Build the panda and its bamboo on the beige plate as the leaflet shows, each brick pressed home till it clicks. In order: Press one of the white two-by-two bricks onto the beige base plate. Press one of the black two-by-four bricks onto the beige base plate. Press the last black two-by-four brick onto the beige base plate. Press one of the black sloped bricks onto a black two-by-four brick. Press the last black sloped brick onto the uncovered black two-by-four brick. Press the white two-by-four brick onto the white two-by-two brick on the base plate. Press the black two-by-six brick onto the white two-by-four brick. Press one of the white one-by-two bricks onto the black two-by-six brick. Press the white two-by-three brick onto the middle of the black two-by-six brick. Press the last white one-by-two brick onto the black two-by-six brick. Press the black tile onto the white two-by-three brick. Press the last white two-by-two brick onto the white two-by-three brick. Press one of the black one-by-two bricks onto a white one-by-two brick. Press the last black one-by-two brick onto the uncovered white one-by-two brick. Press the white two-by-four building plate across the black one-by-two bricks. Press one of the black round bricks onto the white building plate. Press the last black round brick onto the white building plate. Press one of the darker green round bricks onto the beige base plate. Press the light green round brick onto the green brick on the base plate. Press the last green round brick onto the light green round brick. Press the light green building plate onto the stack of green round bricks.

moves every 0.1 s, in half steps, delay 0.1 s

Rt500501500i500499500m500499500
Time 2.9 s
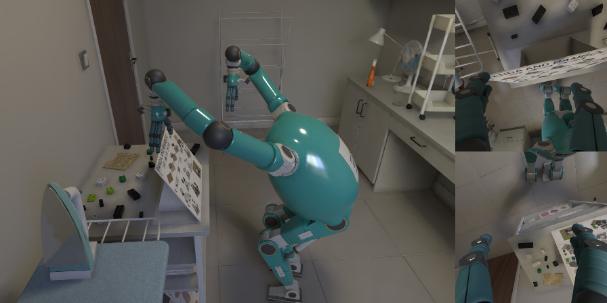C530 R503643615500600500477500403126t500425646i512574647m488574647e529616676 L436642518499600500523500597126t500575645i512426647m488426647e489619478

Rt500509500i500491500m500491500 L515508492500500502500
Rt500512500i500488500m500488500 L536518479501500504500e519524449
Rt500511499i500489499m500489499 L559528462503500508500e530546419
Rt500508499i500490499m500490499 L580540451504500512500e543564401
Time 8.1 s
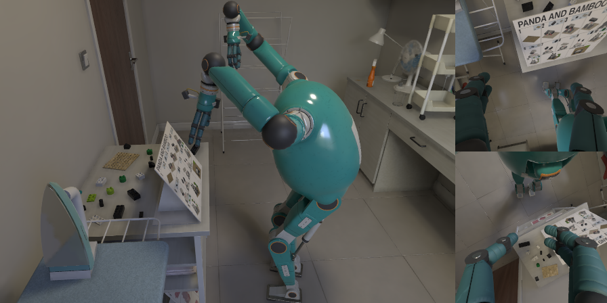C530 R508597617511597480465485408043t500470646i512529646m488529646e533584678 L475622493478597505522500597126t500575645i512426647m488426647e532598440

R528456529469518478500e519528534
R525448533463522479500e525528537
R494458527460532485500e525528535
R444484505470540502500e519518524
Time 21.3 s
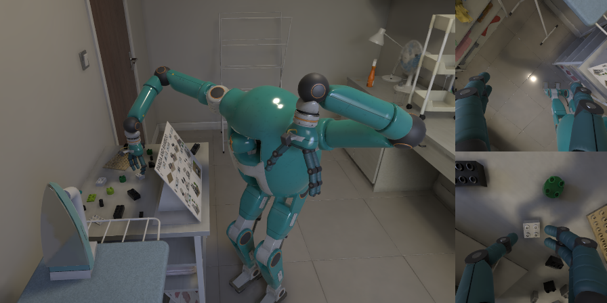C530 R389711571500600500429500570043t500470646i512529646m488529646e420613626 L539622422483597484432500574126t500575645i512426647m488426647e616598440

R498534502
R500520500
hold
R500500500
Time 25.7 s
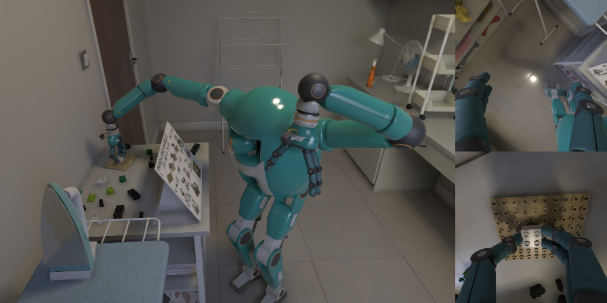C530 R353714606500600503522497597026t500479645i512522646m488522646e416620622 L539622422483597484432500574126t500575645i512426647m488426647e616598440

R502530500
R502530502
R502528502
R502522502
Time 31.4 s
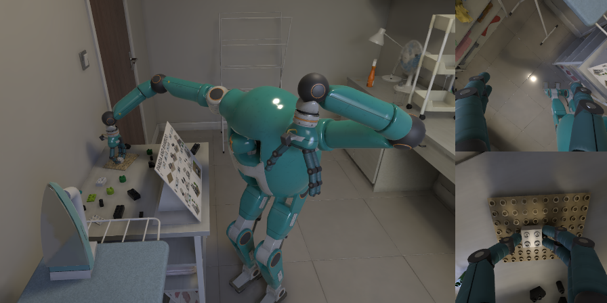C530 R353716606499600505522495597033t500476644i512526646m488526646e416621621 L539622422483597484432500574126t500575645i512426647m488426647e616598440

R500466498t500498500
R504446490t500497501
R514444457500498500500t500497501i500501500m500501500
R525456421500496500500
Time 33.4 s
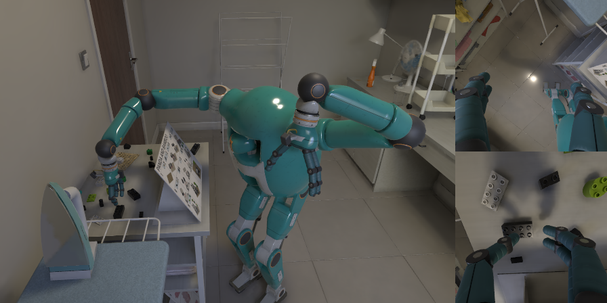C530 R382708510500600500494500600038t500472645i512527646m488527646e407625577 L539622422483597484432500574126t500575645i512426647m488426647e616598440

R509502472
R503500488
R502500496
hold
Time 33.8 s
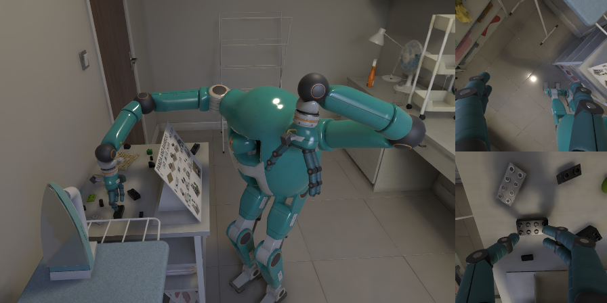C530 R384708504500600500493500600038t500472645i512527646m488527646e408626570 L539622422483597484432500574126t500575645i512426647m488426647e616598440

hold
hold
Rt500491500i500509500m500509500
Rt500483500i500517500m500517500
Rt500483500i500517500m500517500
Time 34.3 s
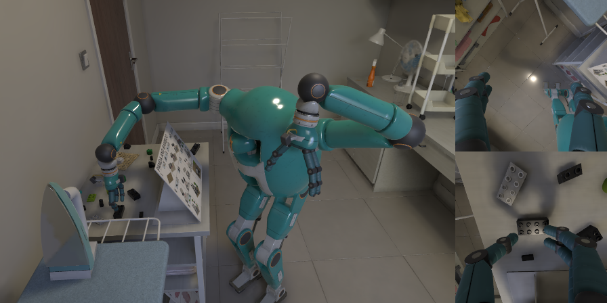C530 R384709504500600500493500600047t500467645i512531646m488531646e408626570 L539622422483597484432500574126t500575645i512426647m488426647e616598440

Ri500511500m500511500
hold
Rt500499500
R498510502
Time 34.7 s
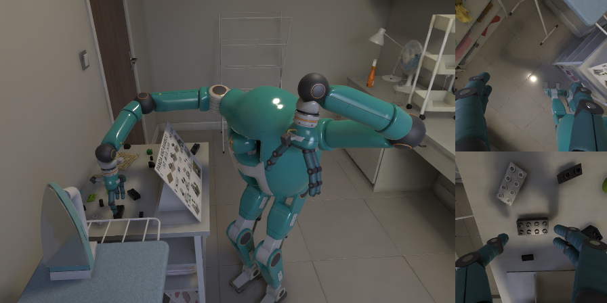C530 R384709504500600500493500600074t500454645i512545647m488545647e408626571 L539622422483597484432500574126t500575645i512426647m488426647e616598440

R496526504
R496538504
R498540504
R500530500500498500500
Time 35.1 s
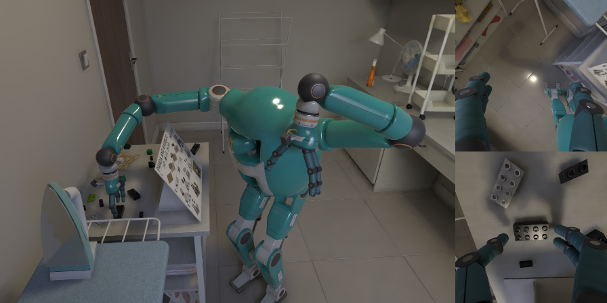C530 R383715505500600500493500600074t500454645i512545647m488545646e408630570 L539622422483597484432500574126t500575645i512426647m488426647e616598440

R500516500
hold
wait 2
Rt500509500i500492500m500491500
Rt500512500i500488500m500488500
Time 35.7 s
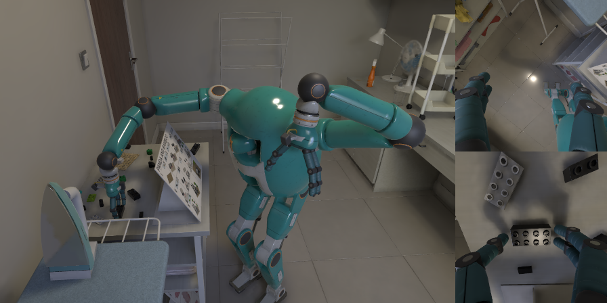C530 R383717505500600500492500600074t500454645i512545647m488545647e408631569 L539622422483597484432500574126t500575645i512426647m488426647e616598440

Rt500512500i500488500m500488500
Rt500502500i500498500m500498500
Rt500511498i500493499m500493499
Rt500521495i500486497m500486497
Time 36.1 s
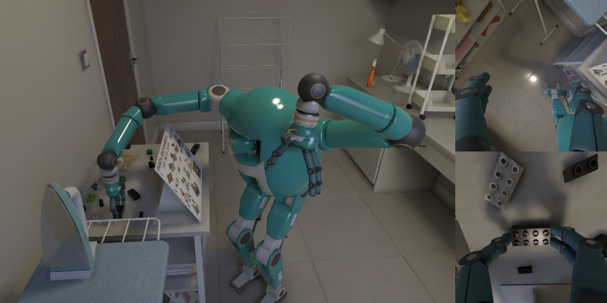C530 R383717505500600500492500600060t500461646i512538647m488538647e408631569 L539622422483597484432500574126t500575645i512426647m488426647e616598440

Rt500525494i500483497m500482497
Rt500526493i500480496m500480496
R498490506500502500500
R495472518500506500500
R486460543500516500500m500479496
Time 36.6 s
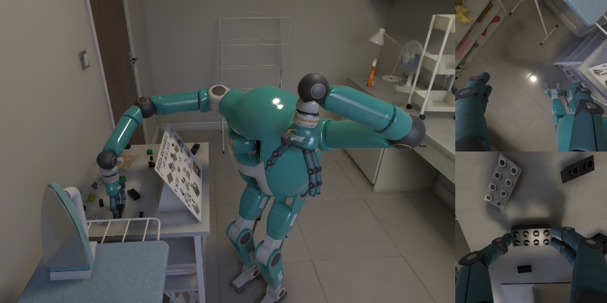C530 R382715507500600500494500600058t500463645i512537647m488537646e408629572 L539622422483597485432500574126t500575645i512426647m488426647e616598440

R477462573500530500500
R470470593500544500500e495464580
R468474601500554500500
R468476601500560498500
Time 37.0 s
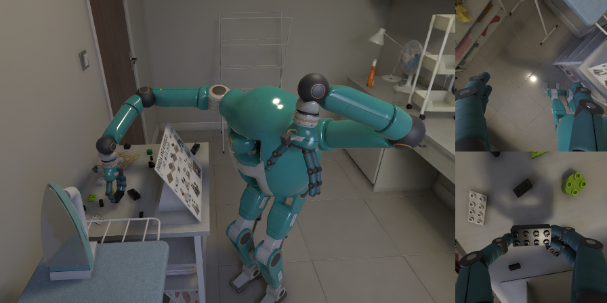C530 R378708523500600500519500598058t500463645i512537647m488537647e407624583 L539622422483597485432500574126t500575645i512426647m488426647e616598440

R468478599502564498500
R470480597502568498500
R470484595502568500500
R470490595500568500500
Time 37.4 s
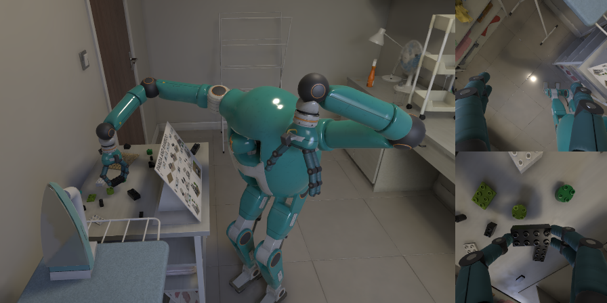C530 R371703547500600500567500574058t500463645i512537647m488537647e410618604 L539622422483597485432500574126t500575645i512426647m488426647e616598440

R470494593500568500500
R470500595502568500500
R468504597502568500500
R468508599500566500500
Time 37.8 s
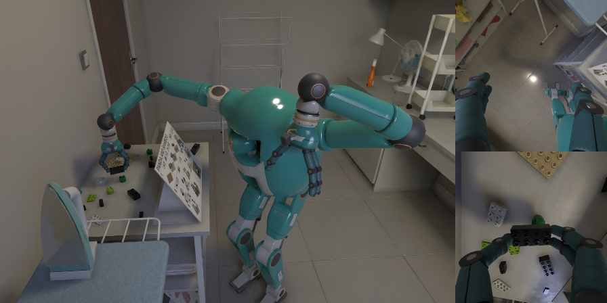C530 R364703567500600500595500531058t500463645i512537647m488537647e414616615 L539622422483597485432500574126t500575645i512426647m488426647e616598440

R466508604500564500500e517490533
R468510601500558500500
R468510595500548500500
R475514581502536500500
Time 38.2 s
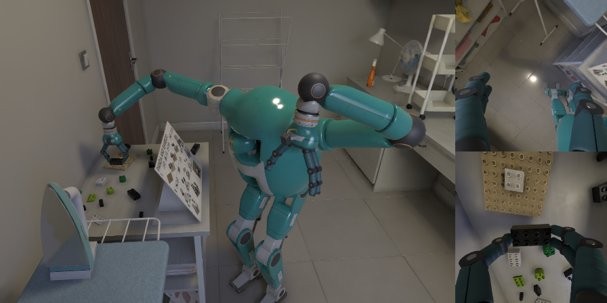C530 R359704587500600500600500492057t500463645i512537647m488537647e416614620 L539622422483597484432500574126t500575645i512426647m488426647e616598440

R482514555500522500500
R491512530500510500500
R497508514
R498504506
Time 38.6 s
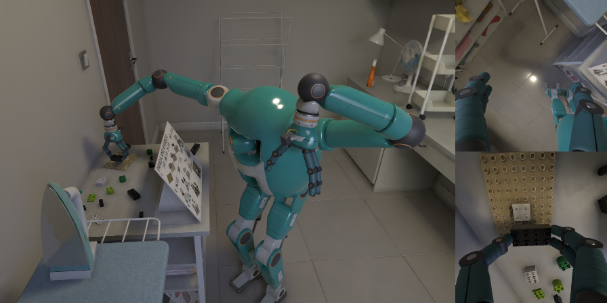C530 R355707598500600500598500478057t500463645i512537647m488537647e417616622 L539622422483597484432500574126t500575645i512426647m488426647e616598440

hold
hold
hold
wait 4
R500512498
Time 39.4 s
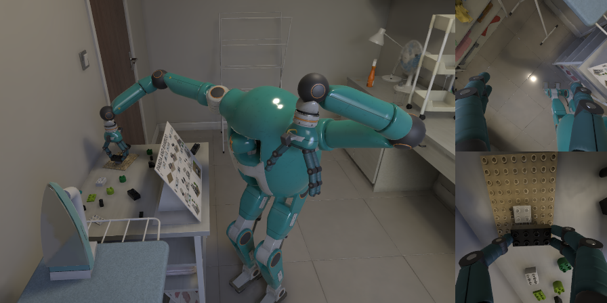C530 R355707598500600500598500478057t500463645i512537647m488537647e417616622 L539622422483597484432500574126t500575645i512426647m488426647e616598440

R502524496
R502526498
R500522500
R500518502
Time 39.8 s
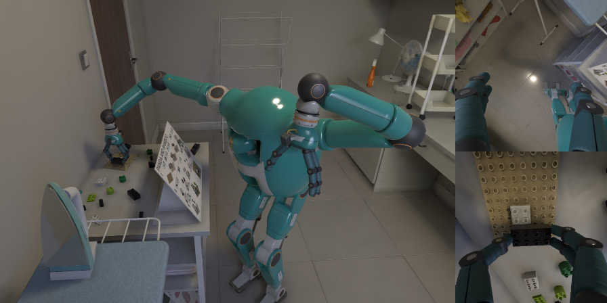C530 R355711598500600500598500478057t500463645i512537647m488537647e416618621 L539622422483597484432500574126t500575645i512426647m488426647e616598440

R502514502
R500510500
R500510500
R500514500
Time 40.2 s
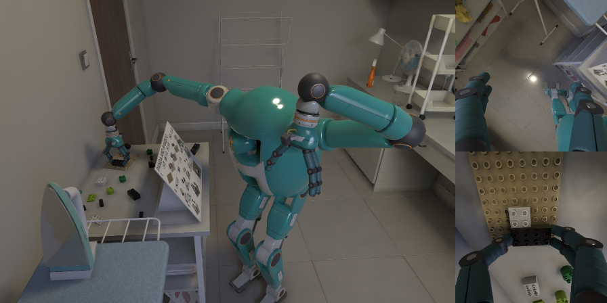C530 R355714598500600500598500478057t500463645i512537647m488537647e416619621 L539622422483597484432500574126t500575645i512426647m488426647e616598440

R500516500
R502528500
R502536500
R502534500
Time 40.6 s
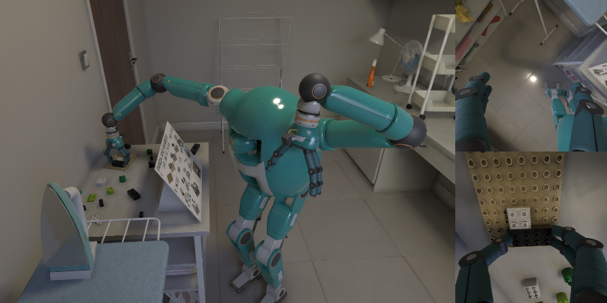C530 R355716598499600500598501478057t500463645i512538646m488537646e415620620 L540622422483597485432500574126t500575645i512426647m488426647e616598440

R502528500
R502518500
R502508500
R502506500
